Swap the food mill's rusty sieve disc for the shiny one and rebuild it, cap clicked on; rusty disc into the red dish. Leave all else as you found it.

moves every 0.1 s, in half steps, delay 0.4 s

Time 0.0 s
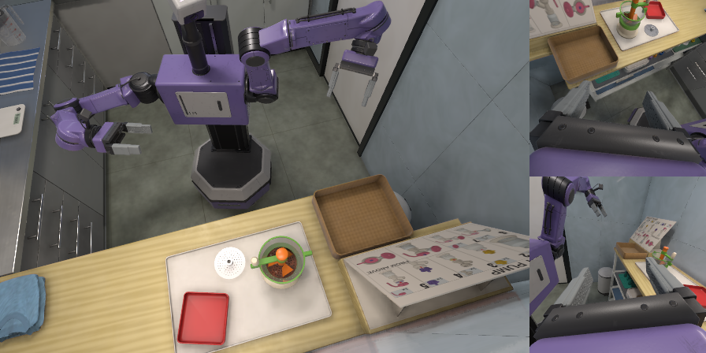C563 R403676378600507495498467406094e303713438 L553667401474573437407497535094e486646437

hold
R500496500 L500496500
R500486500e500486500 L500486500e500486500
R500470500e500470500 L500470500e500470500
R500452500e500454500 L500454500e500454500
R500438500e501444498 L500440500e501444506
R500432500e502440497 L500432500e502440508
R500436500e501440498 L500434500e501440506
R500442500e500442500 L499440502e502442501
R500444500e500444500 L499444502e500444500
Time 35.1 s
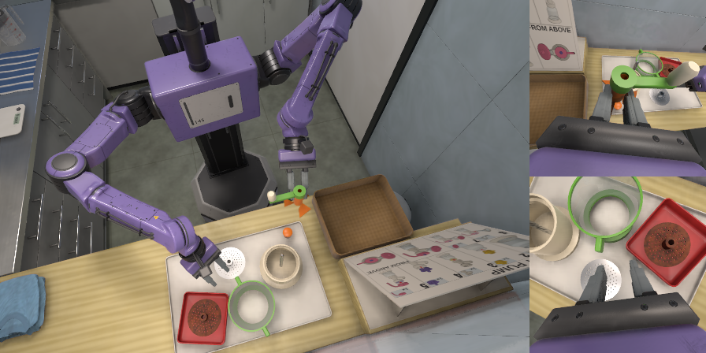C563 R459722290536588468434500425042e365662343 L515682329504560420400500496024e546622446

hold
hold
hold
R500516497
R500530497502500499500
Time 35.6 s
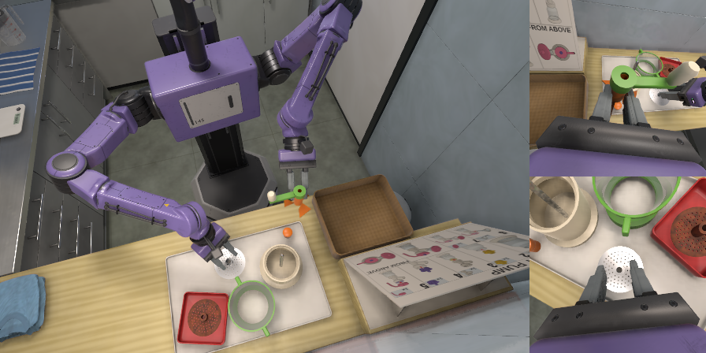C563 R463726298536588470436500423042e365662343 L515682329504560420400500496024e546622446

R500542497
R500542497
R502530499
R500516500
hold
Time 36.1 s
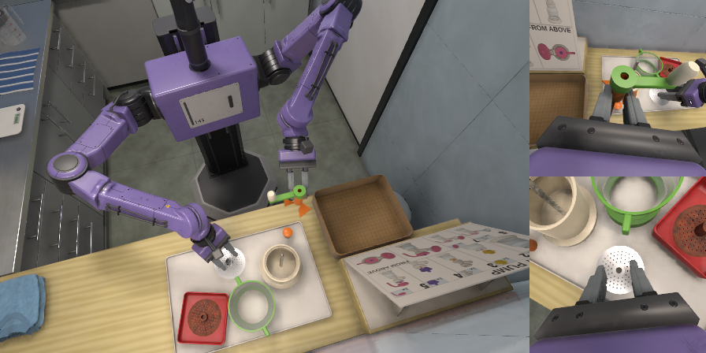C563 R463730297536588470436500423042e365664342 L515682329504560420400500496024e546622446

hold
hold
R500500500500500500460
R500500500500500500460
R500500500500500500463
hold
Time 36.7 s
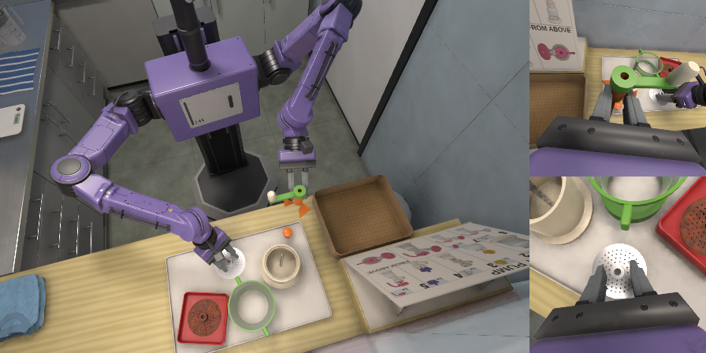C563 R463733297537588470436500423042e366666342 L515681329504560420400500496024e546622446

R500486500
R501462502500498500500
R503430500500494500500
R506400501500490500500
R512380499500488500500
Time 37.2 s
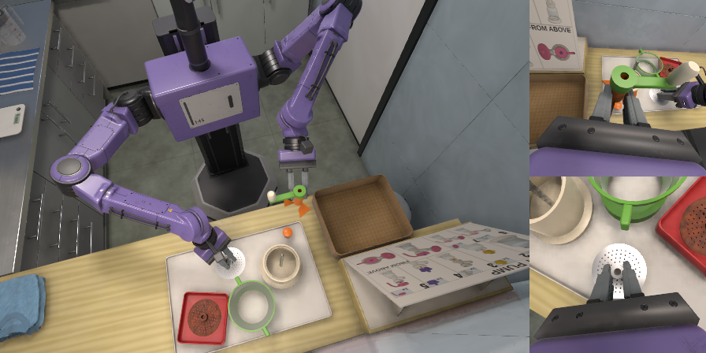C563 R463733297537588470436500423021e366666342 L515682329504560420400500496024e546622446

R520372500500486500500
R533370501500486500500
R544374500500484500500
R564386496500484500500
R584402494500484500500
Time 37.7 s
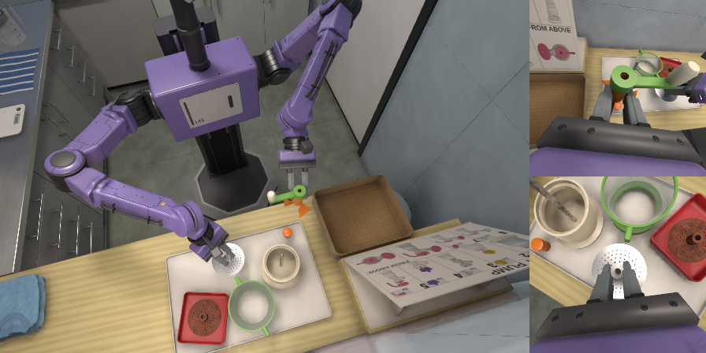C563 R464715297538588472441500419021e366659343 L515681329504560420400500496024e546622446

R603424493500484500500
R617440492500486500500
R625458492497486500500
R629472491497486500500
R615490492499486498500
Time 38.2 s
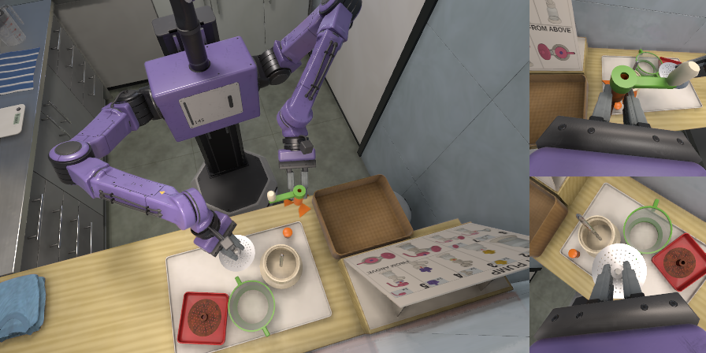C563 R477693296541588477450501413021e379651344 L515681329504560420400500496024e546622446

R587512494499488498500
R554522496499492498500
R525520497
hold
hold
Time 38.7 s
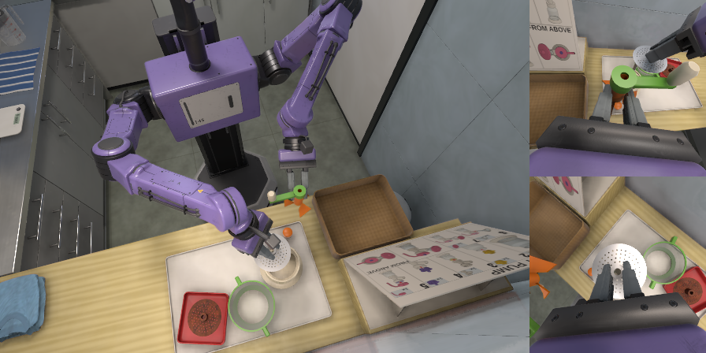C563 R499688295542589481458500409021e401651345 L515682329504560420400500496024e546622446

hold
hold
R500512500
R497526500
R497542500
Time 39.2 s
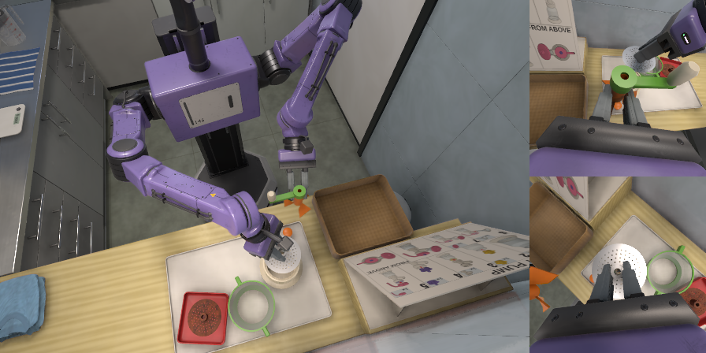C563 R504690294543588482461500408021e408653346 L515681329504560420400500496024e546622446

R497558500
R500582500
R500604500
R501610502
R498602501500498500500
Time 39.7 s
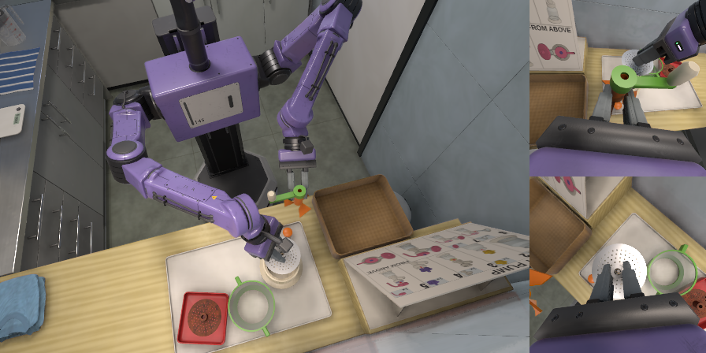C563 R504696294543588482461500408021e407656345 L515682329504560420400500496024e546622446

R498578501
R498554501
R500530500
hold
hold
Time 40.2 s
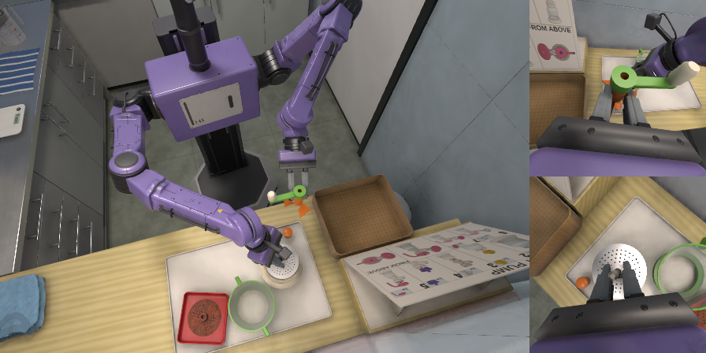C563 R504716294543588482461500408021e405664342 L515682329504560420400500496024e546622446

hold
R500500500500500500514
hold
hold
hold
R498496501
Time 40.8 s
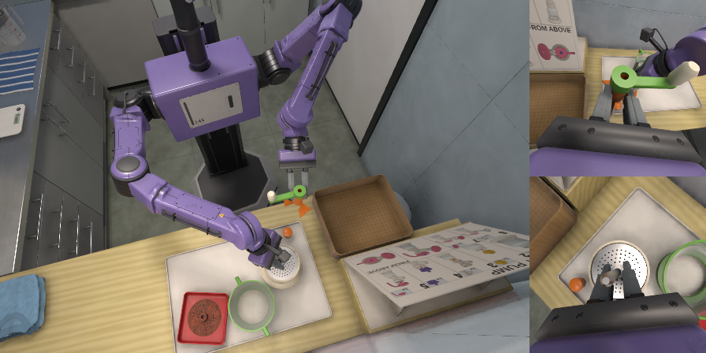C563 R504719294543588482461500408021e405666341 L515681329504560420400500496024e546622446

R494472505
R487444507
R486406505
R488378504500502500500
R493360500
R492354499500502500500
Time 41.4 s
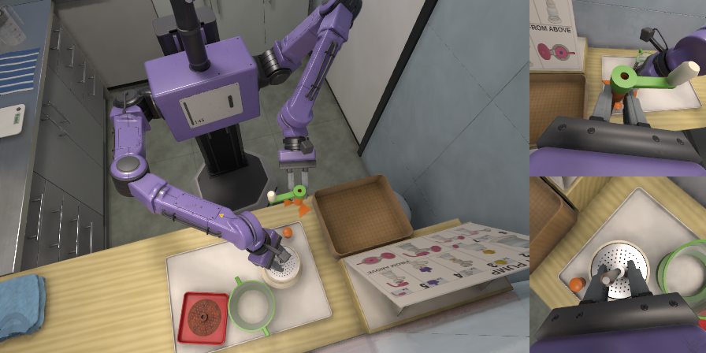C563 R503718294543588482462500408035e404664341 L515682329504560420400500496024e546622446

R488354497500504500500
R475360493500506500500
R447392481499516498500
R416432469498524497500
R388478457498532497500
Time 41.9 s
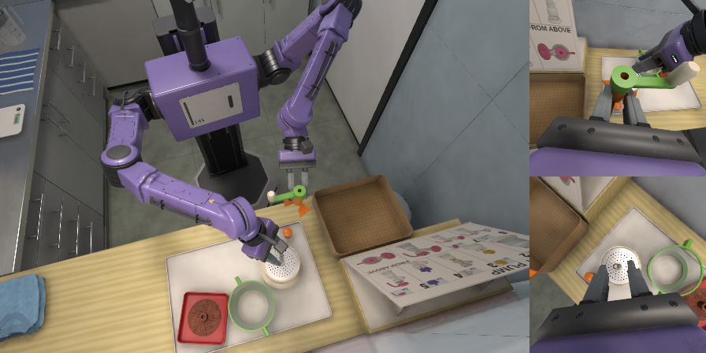C563 R501693295543588481461500408035e404653345 L515682329504560420400500496024e546622446

R376512454499536496500
R386554458496540495500
R409590467496544495500
R439620477496544495500
R462636485498544497500
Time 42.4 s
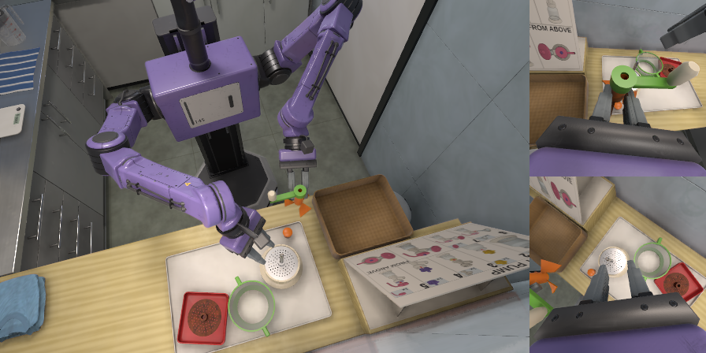C563 R488677290542587474448499414035e392646346 L515681329503560420400500496024e547622446

R479642491498542497500
R485642493496540498500
R492620496496532498500
R494594499496522498500
R498558501
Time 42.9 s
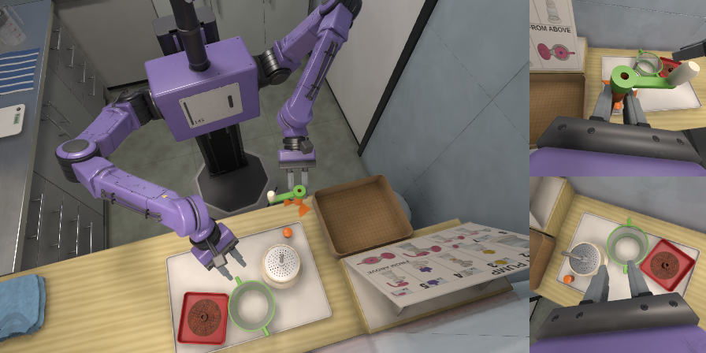C563 R472696284535585461425500433035e378652343 L515681329504560420400500496024e547622446

hold
hold
hold
hold
R500518500
